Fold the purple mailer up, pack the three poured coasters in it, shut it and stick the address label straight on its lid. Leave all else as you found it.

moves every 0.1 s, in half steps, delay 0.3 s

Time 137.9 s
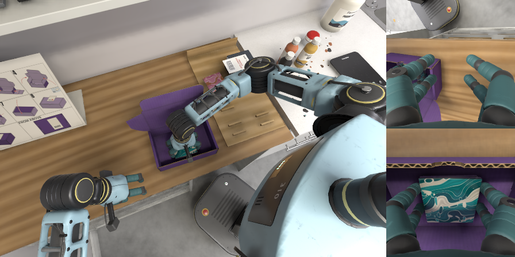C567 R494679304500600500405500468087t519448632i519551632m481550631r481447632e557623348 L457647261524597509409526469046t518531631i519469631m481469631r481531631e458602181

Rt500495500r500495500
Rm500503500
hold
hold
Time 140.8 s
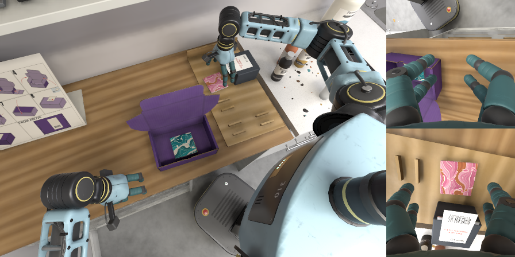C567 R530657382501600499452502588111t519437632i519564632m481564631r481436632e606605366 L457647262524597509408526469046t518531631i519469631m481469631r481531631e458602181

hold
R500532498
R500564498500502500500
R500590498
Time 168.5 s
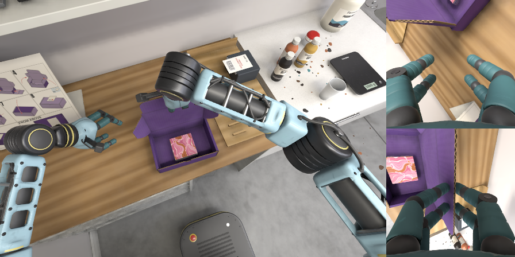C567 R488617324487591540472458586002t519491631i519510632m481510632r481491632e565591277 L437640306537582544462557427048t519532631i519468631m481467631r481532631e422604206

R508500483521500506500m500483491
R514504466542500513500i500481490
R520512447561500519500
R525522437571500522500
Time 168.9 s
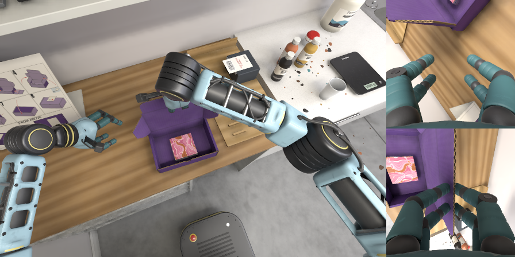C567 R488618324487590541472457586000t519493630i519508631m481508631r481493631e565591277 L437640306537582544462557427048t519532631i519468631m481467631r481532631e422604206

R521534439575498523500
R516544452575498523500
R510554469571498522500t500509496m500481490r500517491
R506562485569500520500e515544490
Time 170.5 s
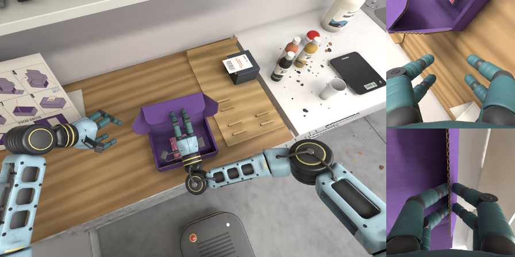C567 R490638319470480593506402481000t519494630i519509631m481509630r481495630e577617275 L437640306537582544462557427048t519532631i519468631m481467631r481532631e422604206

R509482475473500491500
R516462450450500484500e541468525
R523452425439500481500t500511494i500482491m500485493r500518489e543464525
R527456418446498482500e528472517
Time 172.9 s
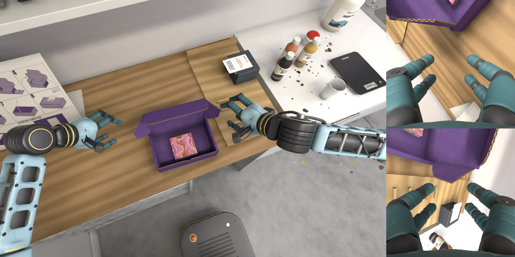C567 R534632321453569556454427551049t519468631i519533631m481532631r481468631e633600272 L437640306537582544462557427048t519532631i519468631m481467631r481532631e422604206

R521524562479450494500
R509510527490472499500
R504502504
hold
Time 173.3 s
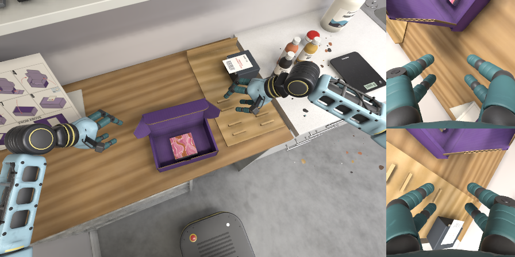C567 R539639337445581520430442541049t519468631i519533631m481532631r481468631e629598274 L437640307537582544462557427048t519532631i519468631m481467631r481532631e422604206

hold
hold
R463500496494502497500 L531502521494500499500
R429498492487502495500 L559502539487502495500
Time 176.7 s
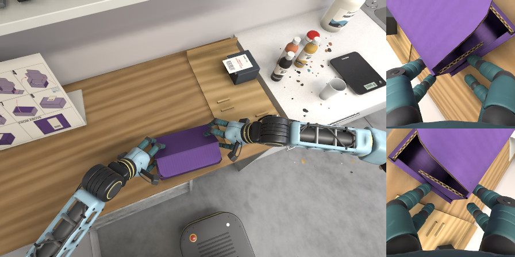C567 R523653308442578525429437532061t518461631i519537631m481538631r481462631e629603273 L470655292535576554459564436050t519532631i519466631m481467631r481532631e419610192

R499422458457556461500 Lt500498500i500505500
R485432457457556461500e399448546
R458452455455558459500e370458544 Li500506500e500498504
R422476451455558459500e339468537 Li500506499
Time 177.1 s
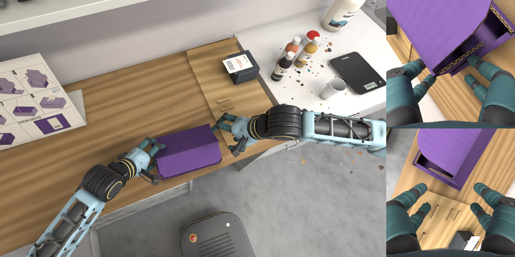C567 R529641303461590521431457559069t518458631i519542631m481542631r481458631e626597277 L470655292535576554459564436050t518533631i519466631m481467631r481532631e419610193

R398502452457554461500
R392524456464546468500 Li500506499
R406542469475534477500
R424560485 Li500507499
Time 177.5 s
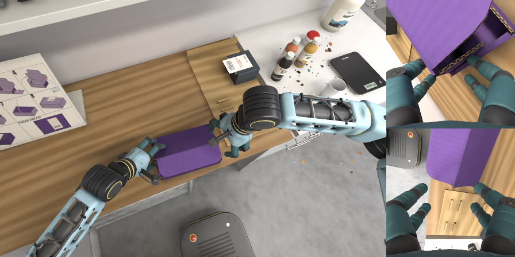C567 R524633296488599504450490586068t518458631i519542631m481542631r481458631e606590283 L470655292535577554459564436050t518532631i519467632m481467631r481532631e419610193

R449560496500508498500t500502500i500496500m500496500r500504500 Lt501499499
R474546501508502503500t500506500i500490500m500490500r500510500
R492532499525500509500t500501500i500498500m500498500r500502500 L489486495
R502526496544500513500t500506500i500492500m500492500r500508500 L463464490i500507499
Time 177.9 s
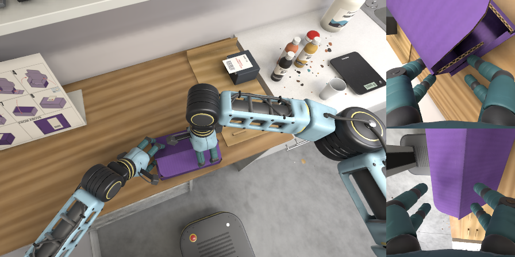C567 R507639290504599487470513595068t518458631i519542631m481542631r481458631e581591283 L469655292535576554459564436050t518532631i519467631m481467631r481532631e419609193

R505528491554500516500i500494499m500494499r500506499e537494508 L436442487
R503530492554500516500t500507499i500491499m500491499r500509499e535494506 L420432487t500500501i500499500
R504530496546498515500t500507499i500491499m500491499r500509499 L414430490t499501501i500496501
R502528500540498513500 L412432492i500495501
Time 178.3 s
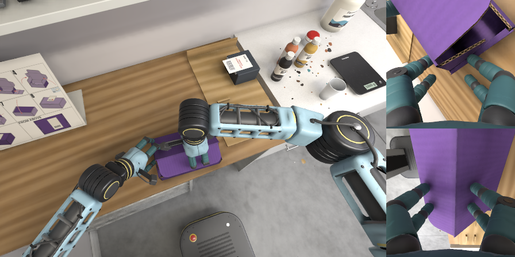C567 R504646290501600499471501596060t518461631i519537631m481537631r481463631e580593282 L467653292535577554459564436044t519532630i519471631m481467631r481532631e418608191

R502528500531500510500 L427444495
R504532496527500509500i500497500m500497500 L455466497
R503536492521500506500t500501500i500499500m500499500r500503500 L482486498
R505538491515500504500t500499500i500502500m500501500r500499500
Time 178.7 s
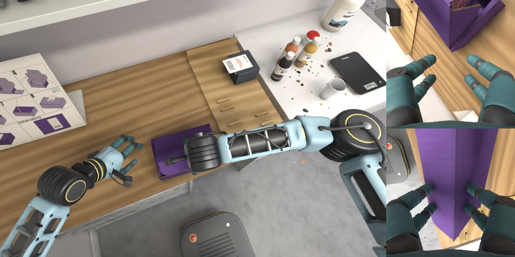C567 R504651290492596528472471592046t518468630i519530630m481530630r481469631e584592283 L453642290535576554459564436046t519532631i519470631m481467631r481532631e416602185

R505534493502500502500
R504530496488500497500i500501500
R505526493469500492500t500499500i500501500m500501500
R507528491452500486500
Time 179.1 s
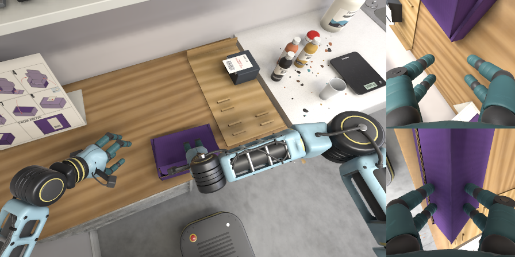C567 R504656289488590541474457586044t518468630i519529630m481528630r481469631e584594283 L447638289535576554459565436048t518532631i519468631m481467631r481532631e415600184

R505532491442498483500m500498501r500499500e485518496
R503536494440498483500
R502518496450500488500t500500501i500499502m500500502
R503510494465500492500
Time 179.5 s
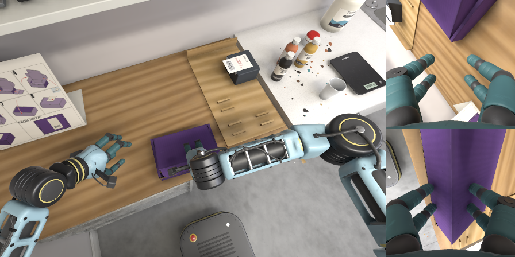C567 R505658287491595531473467591052t518467630i519535630m481535629r481468631e584596283 L447637289535576555459565436048t518532631i519468631m481467631r481532631e415600184

R505510493475500495500i500501502
R504514496483500496500m500500501
R504516498488500497500
R504516500492500497500
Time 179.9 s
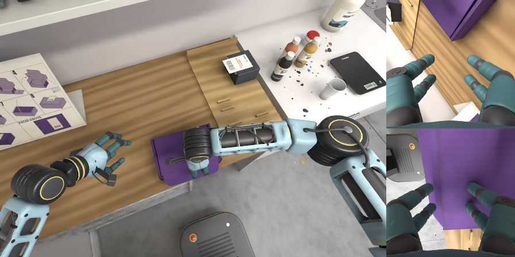C567 R505663286499600503471497596050t518467631i519533631m481533631r481467631e581599282 L447638290535577554459564436048t518532631i519468631m481467631r481532631e415600184

hold
Rm500498501
Ri500498501
hold
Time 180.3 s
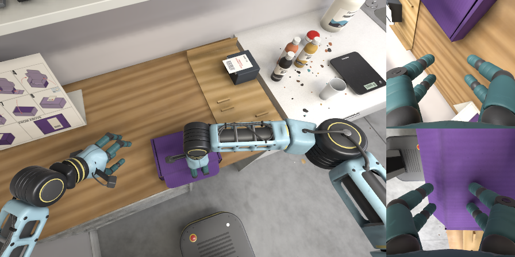C567 R505662286500600497471503596052t518467631i519534631m481535631r481467631e581600282 L447638289535576554459564436048t518532631i519468631m481467631r481532631e415600184

Ri500498500m500498500
hold
Ri500497500m500498500 L502500502
L500500502
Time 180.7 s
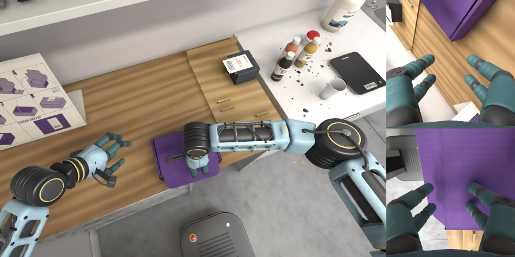C567 R505663286501600497471503596051t518467631i519534631m481534631r481467631e580600282 L447638289535576554459564436048t518532631i519468631m481467631r481532631e415600184

Rm500498501
hold
hold
R507506491504500502500t500496500i500502501m500502501r500495501 L518520486
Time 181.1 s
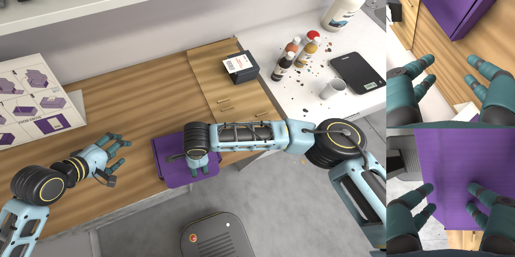C567 R505663286501600497471503596051t518467631i519533631m481533631r481467631e580600282 L447638289535576554459564436048t518532631i519468631m481467631r481532631e415600184

R509496489515500504500t500494500i500505501m500505501r500494501 L535540470
R511480489510500503500t500493500i500507501m500507501r500493501 L547556458
R509460493500500500500i500507501m500507501r500495500 L553558451
R506448497490500497500t500496500i500507500m500506500r500495500 L554560449
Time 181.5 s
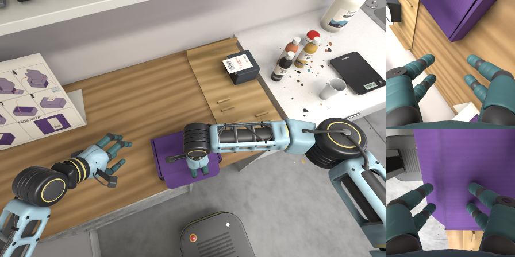C567 R505663286500600500471500596053t518465631i519535631m481535631r481466631e581600282 L448640288535576554459564436048t518532631i519468631m481467631r481532631e415601184

R500446504485500496500t500496499i500505499m500504499r500496499 L552562449
R497446510483500496500t500497500i500502499 L551562452
R496448515481500494500t500499500m500501499 L549558454
R496450519481500494500r500499500 L536540466
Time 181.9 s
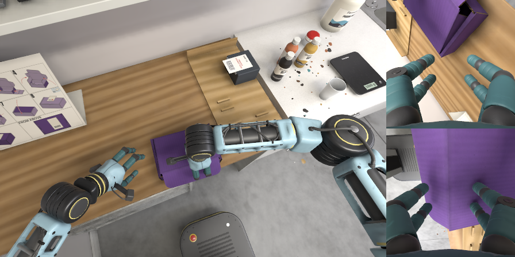C567 R506657285500600500471500596067t518459631i519542632m481542632r481459631e583598283 L457650281534576555459564436048t518532631i519468631m481467631r481532631e415601178

R496454521481500496500
R500468516488500497500
L504502498
hold
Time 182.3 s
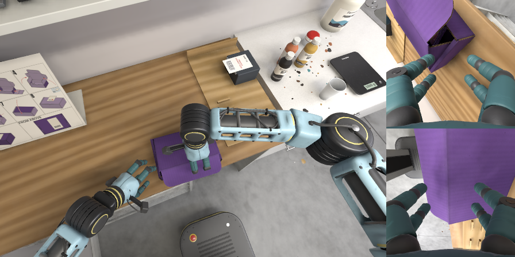C567 R505648287503599490471511595070t518457631i519543631m481543631r481457631e580595282 L464659274534576555459565436048t518532631i519468631m481467631r481532631e415602175

hold
hold
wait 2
R502500500
L504498498
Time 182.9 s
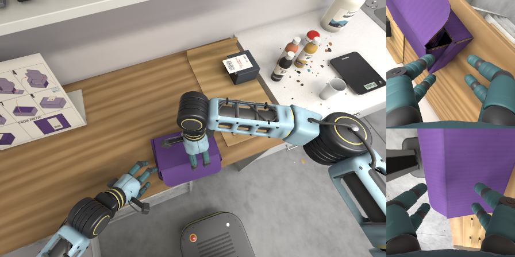C567 R504645289504599486471515595070t518457631i519543631m481543631r481457631e578594282 L464659274535576554459564436048t518532631i519468631m481467631r481532631e415602175

R502500500
hold
L502500498
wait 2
R504500483502478502500t500494500i500506500m500506500r500494500e496496500 L500494504500506500500t500505500i500494500m500495500r500506500
R504500469502458504500t500483500i500517500m500517500r500483500e502492502 L497488508502510502500t500517500i500482500m500483500r500518500
R505500459503442506500 L495482513502514502500t500524500i500475500m500476500r500525500e499500512
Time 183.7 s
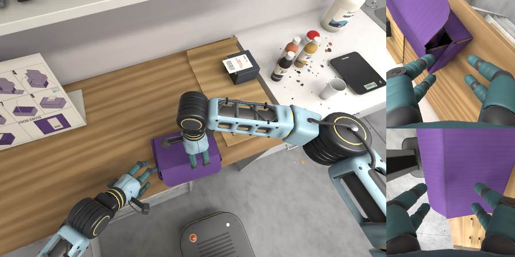C567 R504645289504599486471515595070t518457631i519543631m481543631r481457631e577594282 L464659274535576554459564436048t518532631i519468631m481467631r481532631e415602175

R505498457503438506500 L494482515504514502500
R505498457503436506500 L496480517504514502500
R505500457503436506500 L494484517504514504500
R505500457503436506500 L494482515504514504500
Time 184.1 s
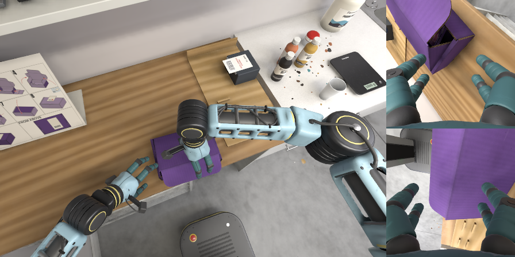C567 R505645285505599488450513586099t518442632i519557632m481557631r481443631e578593282 L463657275537576553455565439083t518551632i519451632m481451632r481549632e415602176

R505498455503436506500 L494482515504514504500
R505498455503438506500 L496482515504514502500
R505498455503438506500 L496482515504514502500
R505500457503438506500 L494482517504514502500
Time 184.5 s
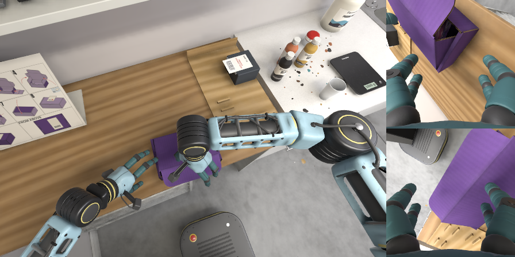C567 R505645278505600492421509561103t518440631i519560631m481560631r481440631e579592282 L462655278541576551449565444098t518557631i519443631m481443631r481557631e415602178

R507502457503436506500 L494482515504514502500
R507512457503434506500 L494482517504514502500
R509528457503432506500 L496482515504514504500
R509558459503428506500 L494482517504514504500
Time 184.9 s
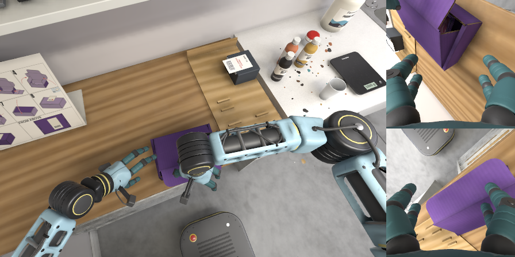C567 R506645271504600496404505528103t518440631i519560631m481560631r481440631e579593282 L460652281544575549444566450098t518557631i519443631m481443631r481557631e416603180

R512582464503428506500 L496482515502514504500
R509588477502448504500e506532497 L496482515502516502500
R507576489 L496482519504518502500
R504550496500492502500 L512488537508530503500
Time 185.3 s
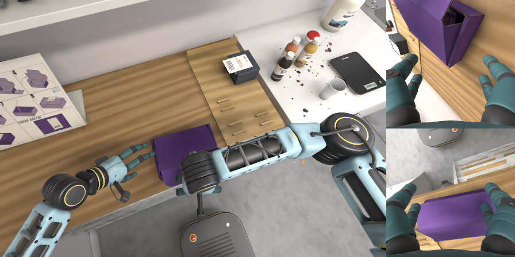C567 R507652264502600499401502488103t518440631i519560631m481560631r481440631e580595282 L459649284547574547439566457098t518557631i519443631m481443631r481557631e416603183

R502524498 L531494559513544507500
L552500584515560508500
L569504603519572510500
L578506612520578512500
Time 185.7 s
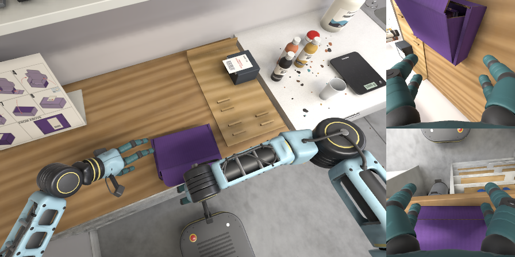C567 R507664262500600500404500471103t518440631i519560631m481560631r481440631e581600282 L459647288552574543433567468098t518557631i519443631m481443631r481557631e417605188

L583508609522578512500
L579516587517566510500
L570530560513548509500
L556544532509526507500
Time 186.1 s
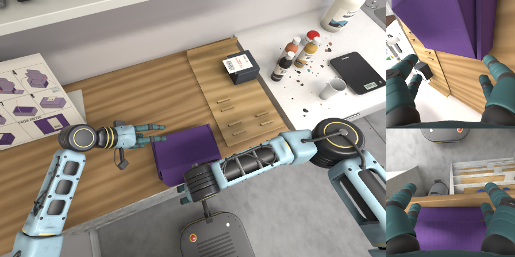C567 R507664262500600500404500471103t518440631i519560631m481560631r481440631e581601282 L469648306563573526424564505098t518557631i519443631m481443631r481557631e427611211

L545552509e539508526
L529550493
L518538484
L508522485
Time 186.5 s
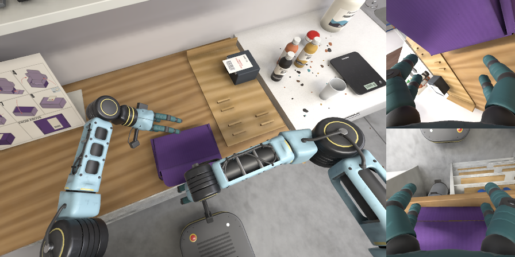C567 R508664262500600500404500471103t518440631i519560631m481560631r481440631e581600282 L480653316566574513426560530098t518557631i519443631m481443631r481557631e444609231

L505510489
hold
hold
hold
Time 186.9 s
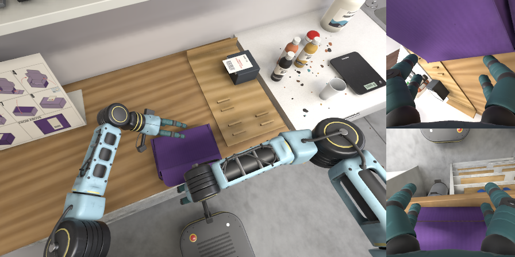C567 R507664262500600500404500471103t518440631i519560631m481560631r481440631e581600282 L483659314565575513426560531098t518557631i519443631m481443631r481557631e445612230

hold
hold
R500498498 L502496496
hold
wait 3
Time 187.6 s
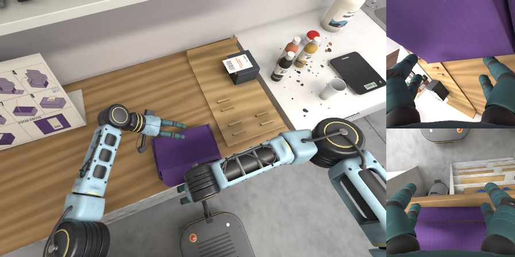C567 R507664262500600500404500471103t518440631i519560631m481560631r481440631e581600282 L483659314565575513426559531098t518557631i519443631m481443631r481557631e444612230

R500500502
R499500508
R497500510
R497498512
R497498512
R499496512
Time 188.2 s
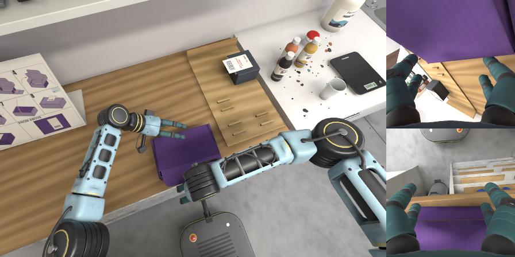C567 R507664262500600500404500471103t518440631i519560631m481560631r481440631e580600282 L483659314565575513426559531098t518557631i519443631m481443631r481557631e444612230

R499496512
R497496512
R498496514
R498498514
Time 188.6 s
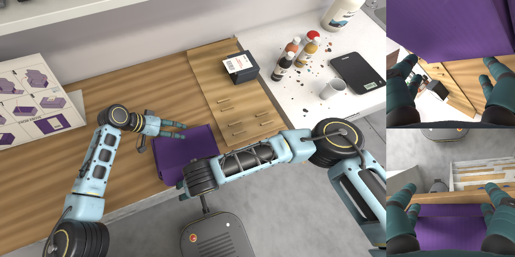C567 R506664265500600500404500471103t518440631i519560631m481560631r481440631e580600282 L483659314565575513426559531098t518557631i519443631m481443631r481557631e444612230

R498498514
R497496512m500501500
R497496512
R497496512
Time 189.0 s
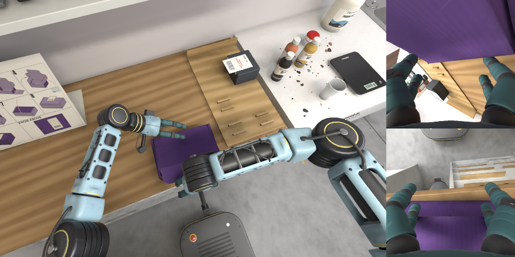C567 R505663267500600500404500471103t518440631i519560631m481560631r481440631e580600282 L483659314565575514426559531098t518557631i519443631m481443631r481557631e444612230

R497498512
R497496512r500499500
R497496512
R498496514
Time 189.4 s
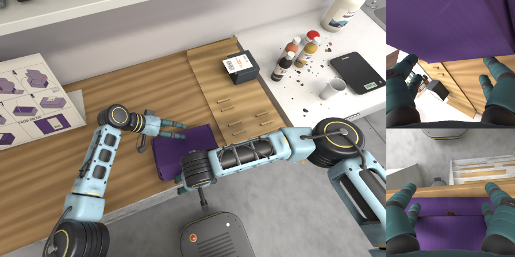C567 R505663269500600500404500471103t518440631i519560631m481561631r481440631e580600282 L483659314565575514426559531098t518557631i519443631m481443631r481557631e444612230

R498498514
R497498512
R497498512
R497498512
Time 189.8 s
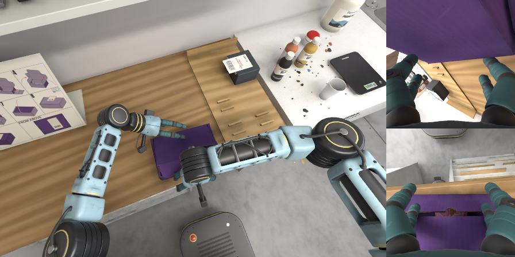C567 R504663272500600500404500471103t518440631i519560631m481560631r481439631e579600282 L483659314565575514426559531098t518557631i519443631m481443631r481557631e444612230

R497500512
R497500512
R497500512 Lt501500500
R499498510r500501500
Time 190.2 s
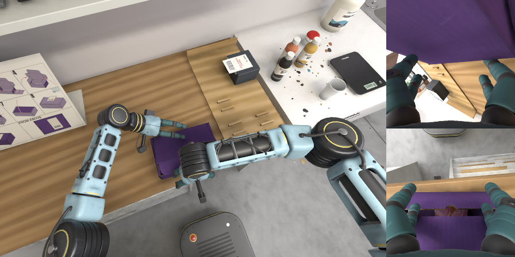C567 R503662274500600500404500471103t518440631i519560631m481560631r481439631e579600282 L483659314565575514426559531098t518557631i519443631m481443631r481557631e444612230

hold
hold
hold
hold
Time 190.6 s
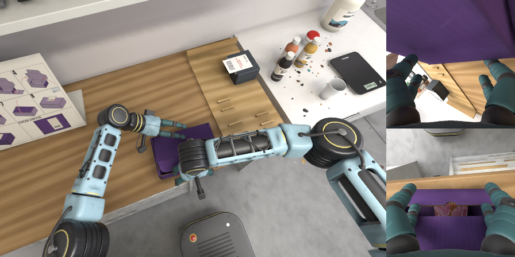C567 R503663276500600500404500471103t518440631i519560631m481560631r481439631e579600281 L483659314565575514426559531098t519557631i519443631m481443631r481557631e444612230

R500500502502500502500 Lt500500499
R501500506506500501500
R499500508510500503500 L504500496502500504500
R499500510512500503500m500499500 L505502495505500507500
R499502506512500503500 L507502495506500513500
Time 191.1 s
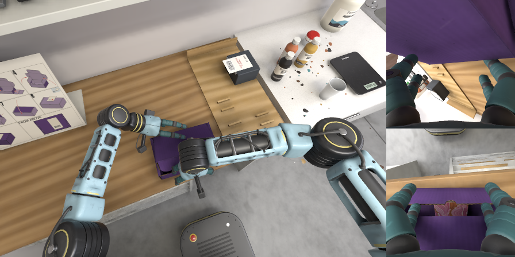C567 R502662277500600501404500471103t518440631i519560631m481560631r481440631e579599282 L483659314565575514426559531099t519557631i519443631m481443631r481557631e444612230

R500502504510500503500r500499500 L509504495506500515500
R500502500511500505500 L509504495506500515500t500500501
R502500500511500505500 L507504495506500515500
R502498498508500503500 L509508495506500515500i500501500
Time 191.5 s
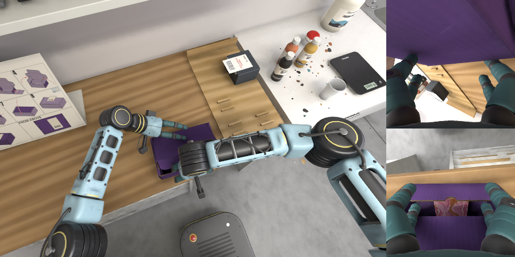C567 R502663279498600507404500471103t518440631i519560631m481560631r481440631e579599282 L484660314561577515423555532099t519558630i519443631m481443631r481557631e443613229

Rm500501500 L511508495508500515500
R504498500504500502500 L512508497508500515500
R504498500504500502500m500501499 L509508495506502515500t500499500i500503501
R504500498506500501500 L508506497506500513500i500504501
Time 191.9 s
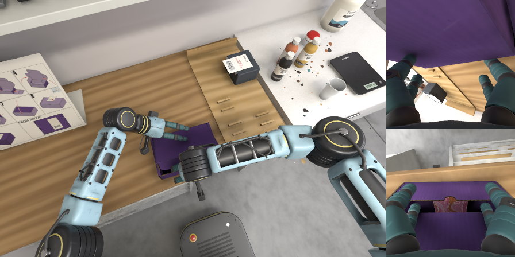C567 R502663279496599513404500471103t518440631i519560631m481559631r481439631e579599282 L484660313555582518419548534101t519558631i519441630m481443631r481557631e442612228

R503500494506500501500 L508506497505500511500i500505501
R503500494m500501500r500501500 L508506497505500509500
Lt500499500i500506502
L504504498
